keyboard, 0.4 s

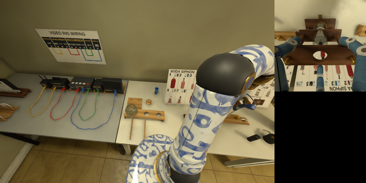R 471 477 311, 0 100 3, -81 -1 59, 97, tips 0 -56 146, 48 27 147, -50 28 147. Base. Camera 1601, 0 77 64, 100 0 0

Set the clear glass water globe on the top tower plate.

> r12 z2
